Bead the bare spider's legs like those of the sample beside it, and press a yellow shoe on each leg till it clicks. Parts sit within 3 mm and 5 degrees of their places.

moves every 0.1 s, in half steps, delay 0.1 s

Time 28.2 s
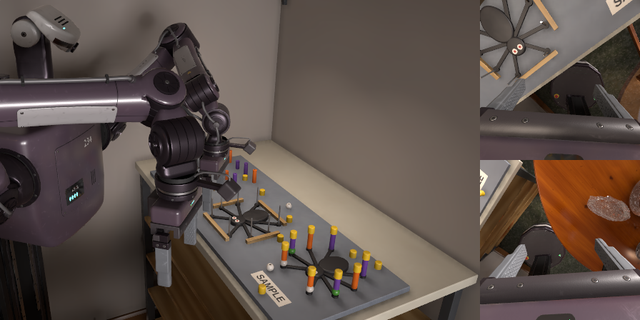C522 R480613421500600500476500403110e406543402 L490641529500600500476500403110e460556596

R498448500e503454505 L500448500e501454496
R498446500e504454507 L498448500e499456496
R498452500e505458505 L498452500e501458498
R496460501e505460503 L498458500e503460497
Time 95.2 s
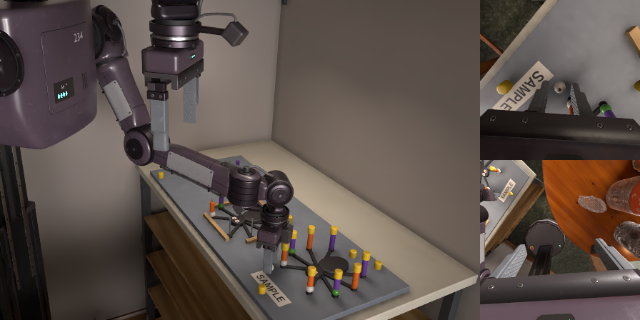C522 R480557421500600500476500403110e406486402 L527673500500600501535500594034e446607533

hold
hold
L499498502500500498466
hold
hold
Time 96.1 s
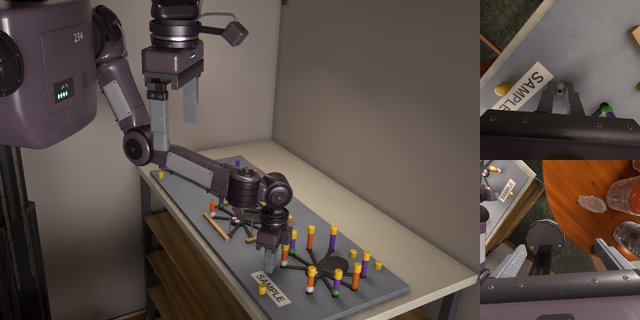C522 R480557421500600500476500403110e406486402 L527674500500600500535499594016e446607533

hold
L497494505
L491478514
L480462527
L466458547500506502500
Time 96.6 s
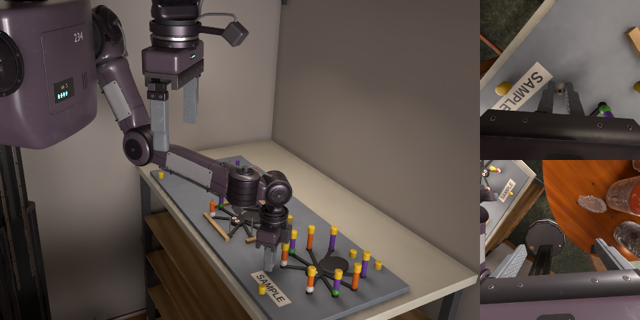C522 R480557421500600500476500403110e406486402 L526671502501600500534499594016e444609537

L454460564500514502500
L448462574498520500500
L448464574498524500500
L448464574500524502500e454516564
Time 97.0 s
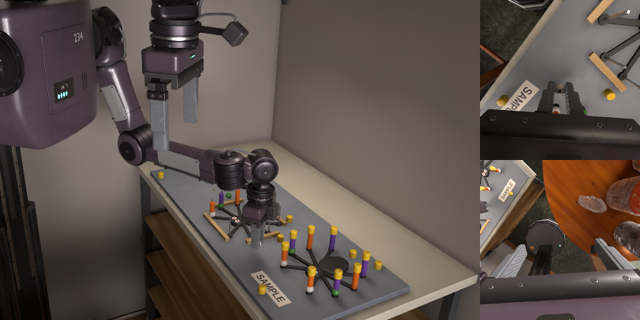C522 R480557421500600500476500403110e406486402 L516662515501600500545500589016e435615553

L449464572502524501500
L454470566500522502500
L458476557500518502500
L469490542
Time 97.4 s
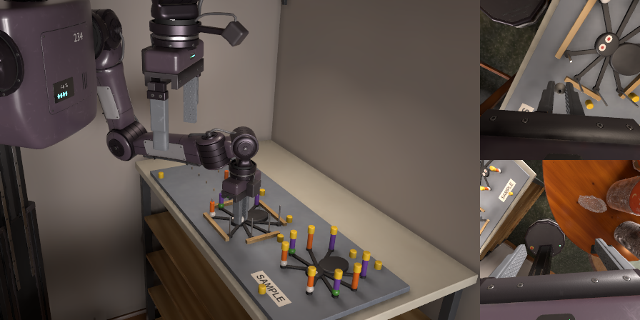C522 R480557421500600500476500403110e406486402 L505655530500600500560500580016e425617565

L480504527500504500500
L491508512
L497504505
hold
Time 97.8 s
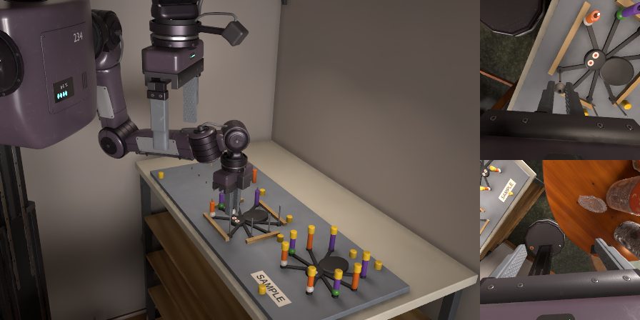C522 R480557421500600500476500403110e406486402 L502656535500600500562500578016e422617566

hold
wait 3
L498500499
hold
hold
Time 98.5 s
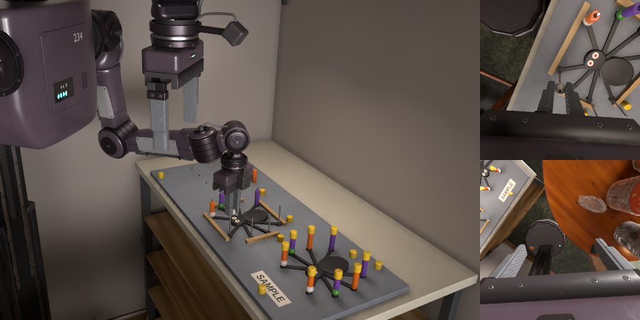C522 R480557421500600500476500403110e406486402 L502656535500600500562500578016e422617566

hold
L495504503
L493508504
L493512506
L493514506
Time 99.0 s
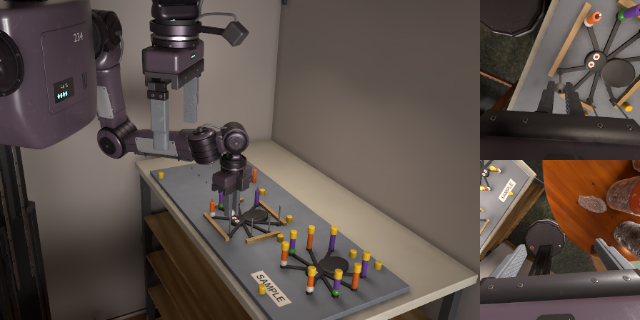C522 R480557421500600500476500403110e406486402 L501657535500600500562500578016e421617566

L495516503
L498520499
L500538498
L500552500
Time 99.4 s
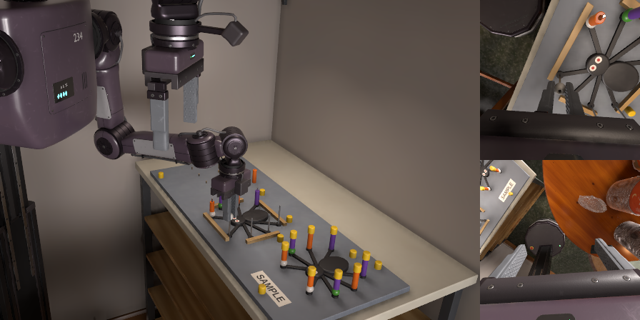C522 R480557421500600500476500403110e406486402 L501661535500600500562500578016e419617565

L498548500
L499534502
L499516502
L498504500
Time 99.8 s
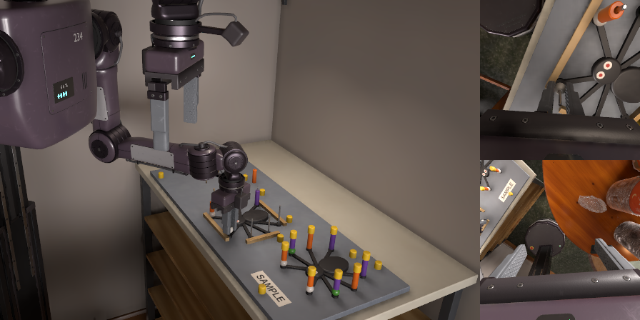C522 R480557421500600500476500403110e406486402 L501671535500600500562500578016e416618559

hold
hold
L498498500500500500518
hold
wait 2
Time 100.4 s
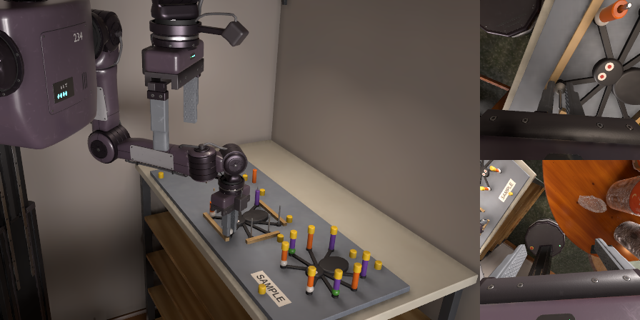C522 R480557421500600500476500403110e406486402 L501671535500600500562500578028e416618559

hold
hold
L500484502
L500458502
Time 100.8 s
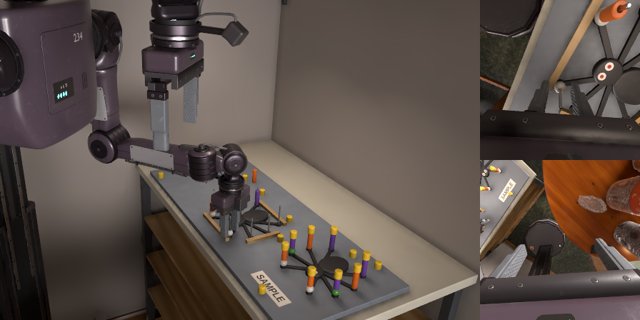C522 R480557421500600500476500403110e406486402 L501670535500600500562500578034e417618560

L497432507
L497416515
L496422534
L494444561
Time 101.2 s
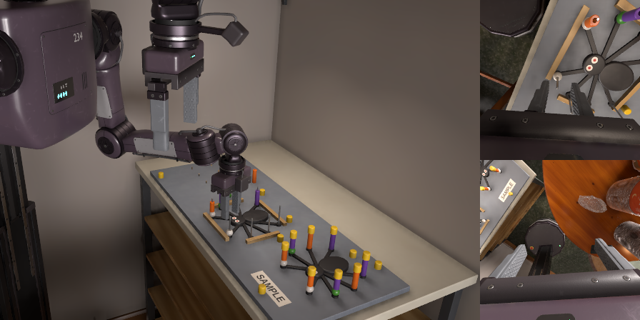C522 R480557421500600500476500403110e406486402 L501656537501600500562500578034e419617566

L493472584
L494496596
L492510598
L492514598e479502489
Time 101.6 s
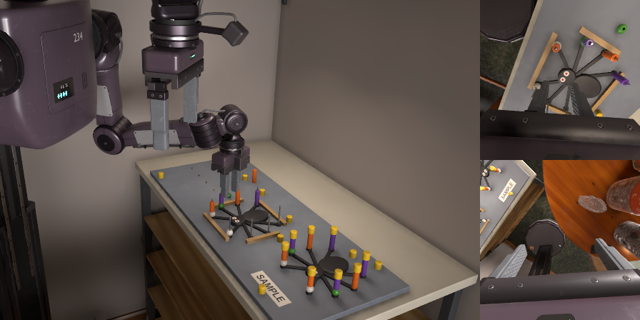C522 R480557421500600500476500403110e406486402 L500651556500600500562500578034e417616571

L493514600e487502487
L493514600e495502489
L493514600e504502491
L493514600e510502491
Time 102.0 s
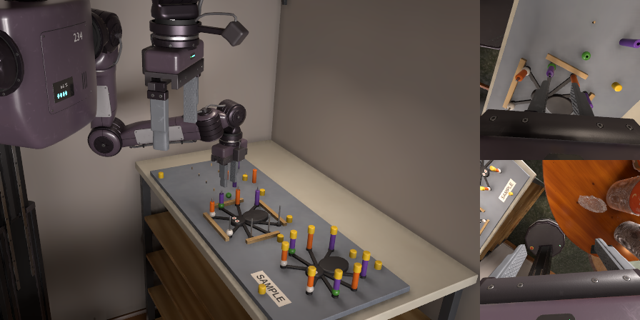C522 R480557421500600500476500403110e406486402 L498655580500600499562501578034e413617568

L495514600
L494514598
L493514600
L493512600
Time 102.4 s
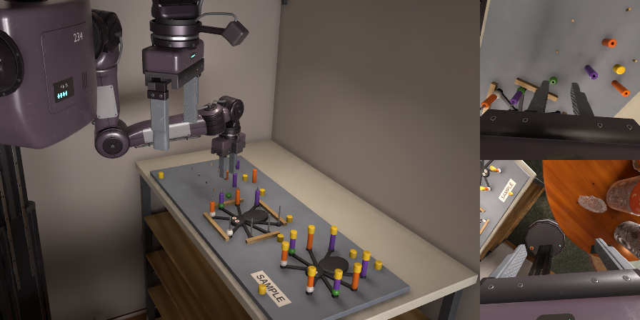C522 R480557421500600500476500403110e406486402 L498658600500600499562501578034e416617567

L493514594
L495516583
L495516567
L496518546
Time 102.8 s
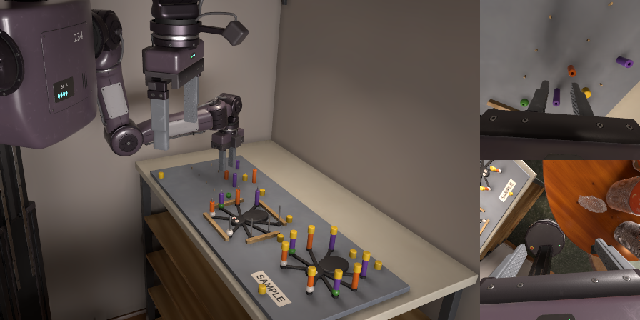C522 R480557422500600500476500403110e406486402 L497662619500600499562501578034e424616569

L496516526
hold
hold
hold
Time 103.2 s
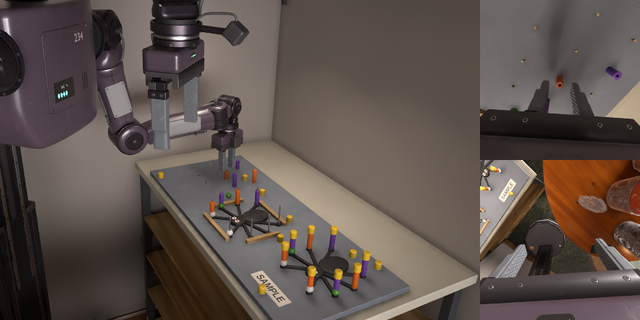C522 R480557422500600500476500403110e406486402 L496665624500600500562500578034e427616570

hold
hold
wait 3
L500518498
L499536496
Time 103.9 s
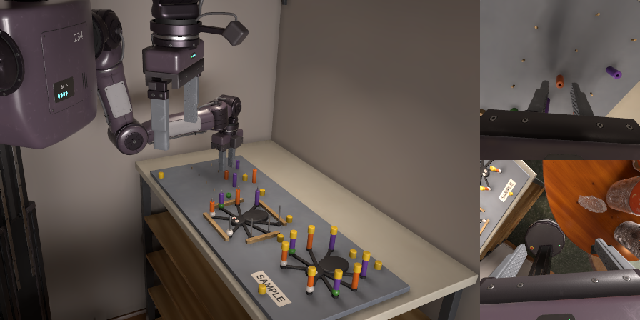C522 R480557422500600500476500403110e406486402 L496665624500600500562500578034e427616570

L500534498
L498520499
L498508499
hold
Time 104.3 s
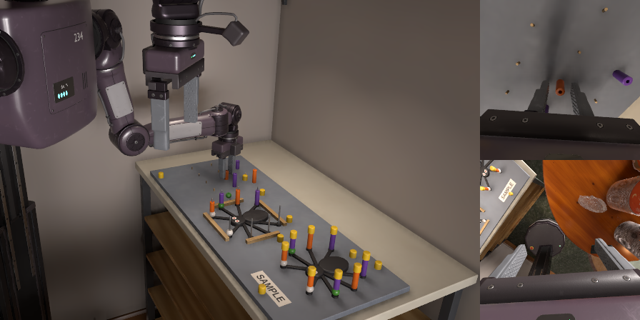C522 R480557422500600500476500403110e406486402 L497671624500600500562500578034e428616567

hold
hold
L498498500500500500466
hold
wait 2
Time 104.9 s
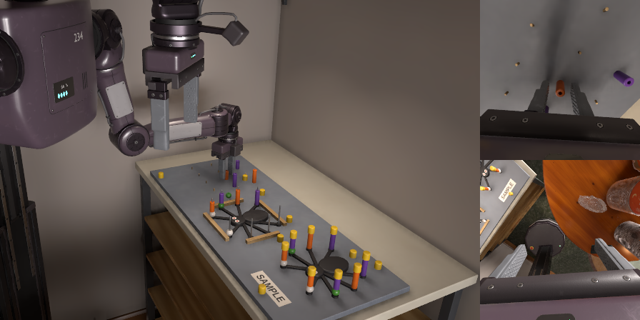C522 R480557422500600500476500403110e406486402 L497672624500600500562500578034e428616567

hold
hold
hold
hold
L498492499
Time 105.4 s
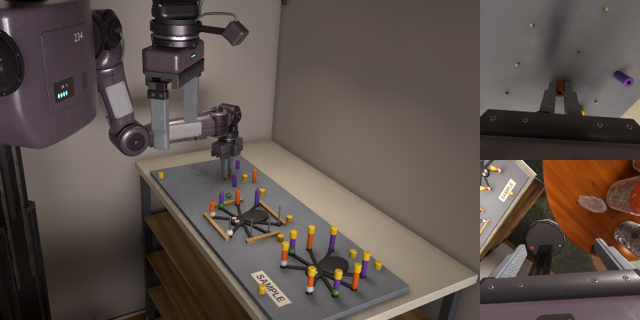C522 R480557422500600500476500403110e406486402 L497672624500600500562500578012e428616567

L498468499
L499444494
L499440471
L499450445
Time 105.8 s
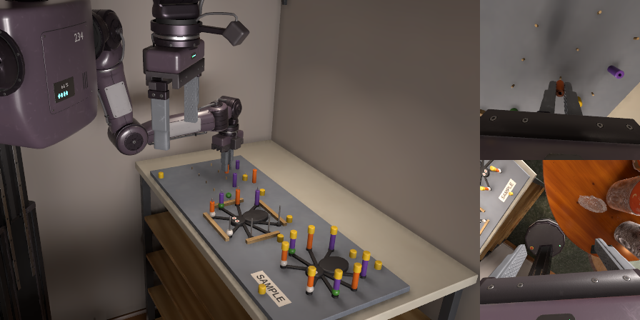C522 R480557422500600500476500403110e406486402 L497664623500600500562500578012e426616569

L502468419
L503482401
L506488394500500500500
L506488394
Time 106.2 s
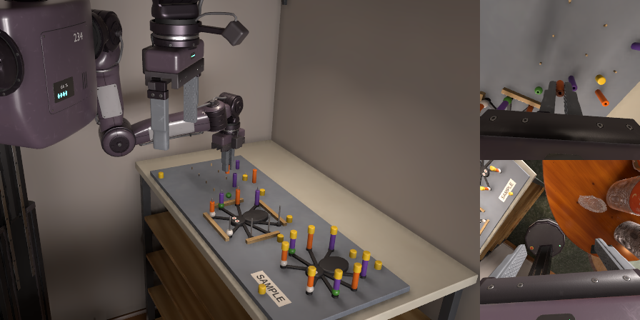C522 R480557422500600500476500403110e406486402 L498658604500600500562500578012e419617569

L504488394
L504488394
L504488396e494500499
L504488396
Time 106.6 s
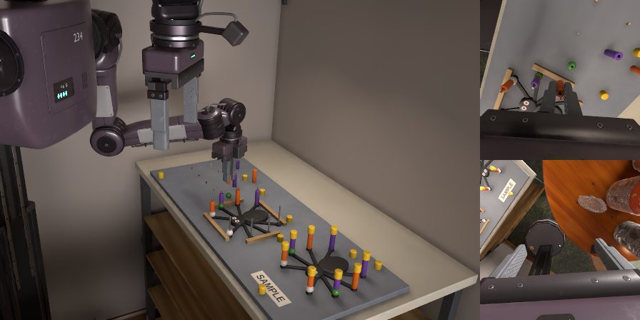C522 R480557421500600500476500403110e406486402 L499655578500600501562499578012e413617569

L504490394
L506490396
L507488398
L507488398
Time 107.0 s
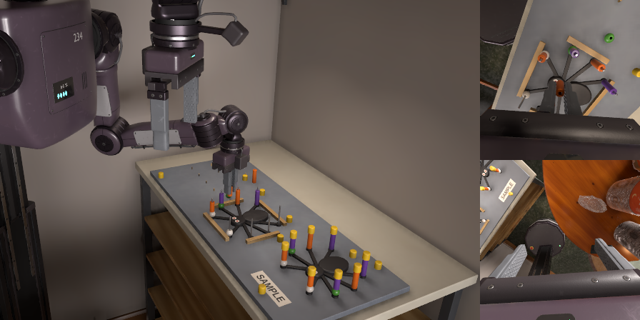C522 R480557421500600500476500403110e406486402 L501653555500600501562499578012e416617571

L504490404
L503492415
L502502438
L501512461
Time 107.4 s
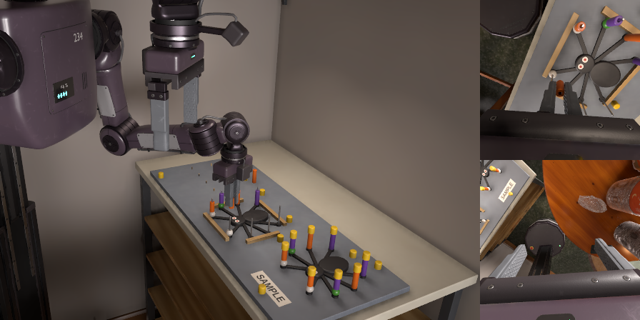C522 R480557421500600500476500403110e406486402 L502651538500600501562499578012e422616570

L500510484
L499504496
hold
L499500502
hold
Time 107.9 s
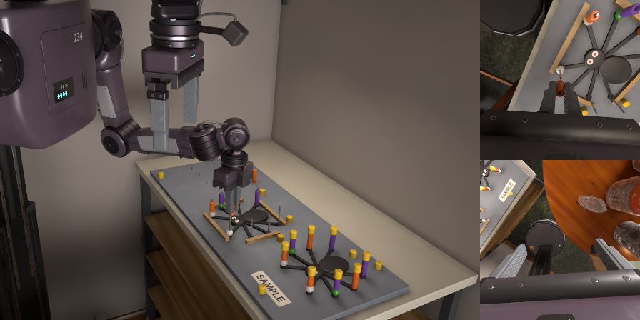C522 R480557421500600500476500403110e406486402 L502653534500600500562500578012e423617568

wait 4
L497500503
hold
L499498502
hold
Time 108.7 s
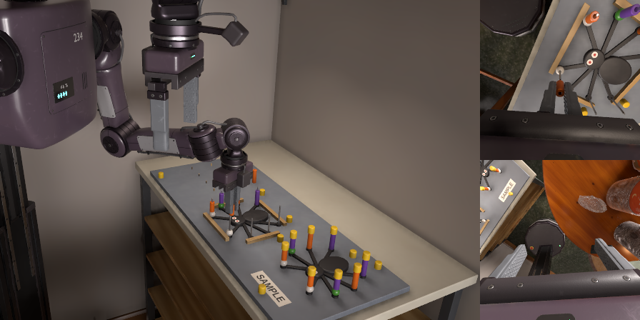C522 R480557421500600500476500403110e406486402 L502654535500600500562500578012e423617568

hold
L497504503
L493510504
L491512504
L491512506
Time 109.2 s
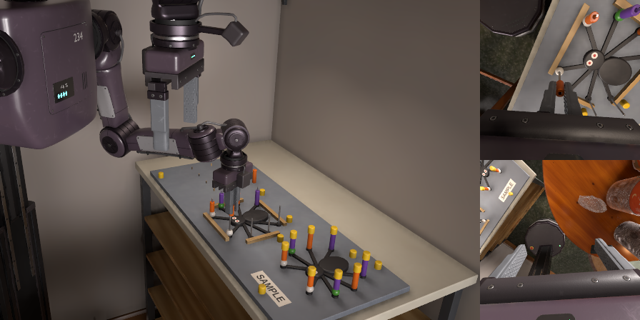C522 R480557421500600500476500403110e406486402 L501655535500600500562500578012e422617567

L497514503
L500520500
L500530500
L498538500
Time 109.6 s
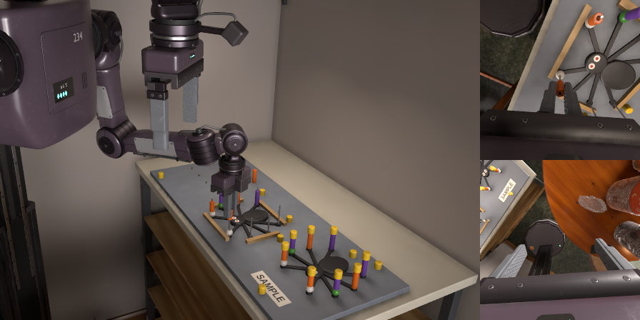C522 R480557421500600500476500403110e406486402 L501659535500600500562500578012e420617565

L498534500
L498524500
L498512500
hold
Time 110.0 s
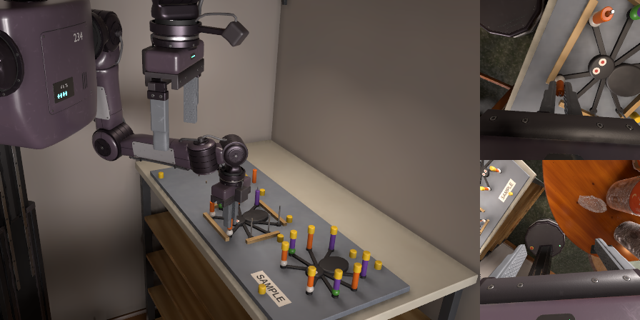C522 R480557421500600500476500403110e406486402 L501666535500600500562500578012e418618563

hold
L499498502500500500522
hold
hold
hold
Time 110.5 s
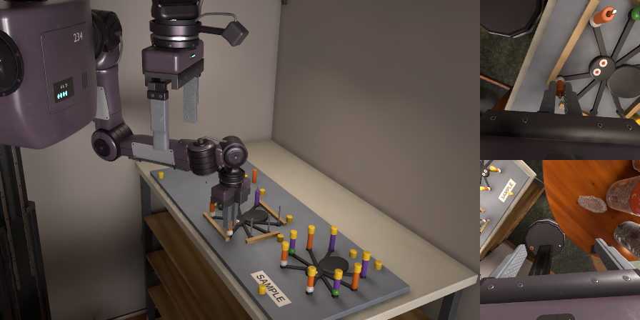C522 R480557421500600500476500403110e406486402 L501666535500600500562500578012e418618563

hold
hold
L498494500
L498470500
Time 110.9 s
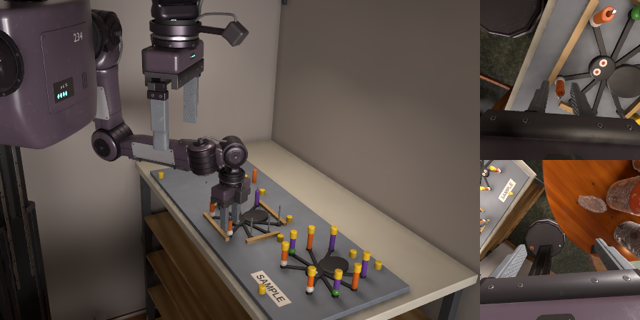C522 R480557421500600500476500403110e406486402 L501666535500600500562500578034e418618563

L499444504
L499434523
L496440546
L495466573
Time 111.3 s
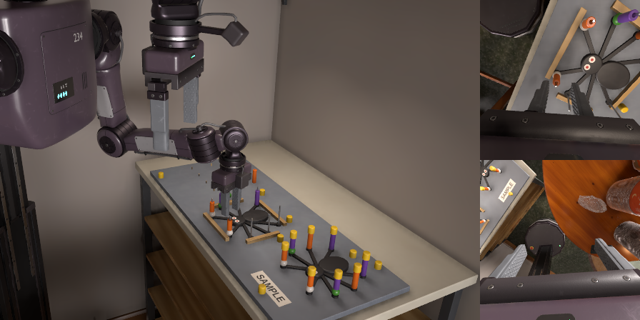C522 R480557421500600500476500403110e406486402 L501653540500600500562500578034e420617570

L493492594
L493508602
L494510604
L494512606
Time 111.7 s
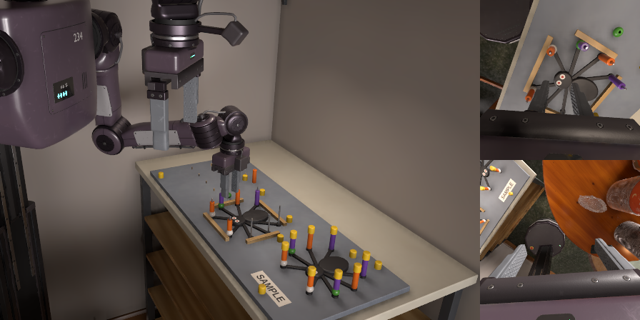C522 R480557421500600500476500403110e406486402 L500653562500600500562500578034e415617571

L496512604
L495514602
L496518597
L496536579
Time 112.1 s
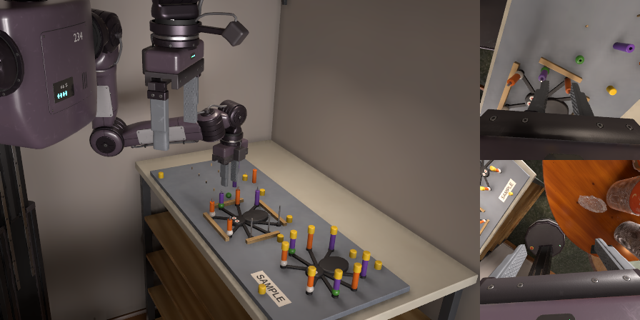C522 R480557421500600500476500403110e406486402 L499656581500600500562500578034e414617569

L496552554
L496554528
L498542509
L498522500
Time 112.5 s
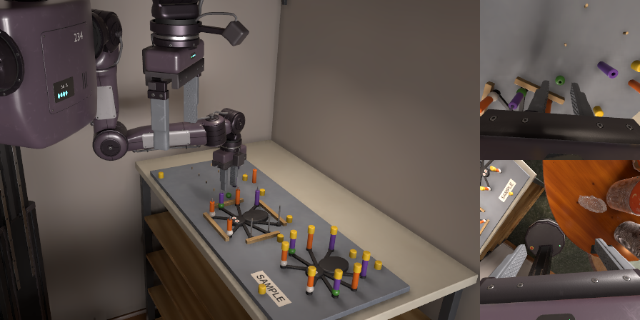C522 R480557422500600500476500403110e406486402 L499668592500600500562500578034e416618563

hold
hold
L498512500
L500526500
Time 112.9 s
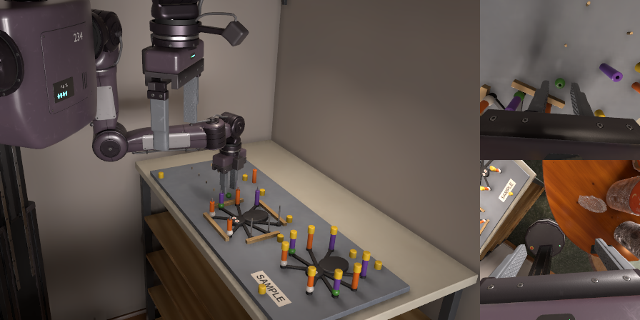C522 R480557421500600500476500403110e406486402 L499670592500600500562500578034e416618561

L500526498
L498516500
L498506500
hold
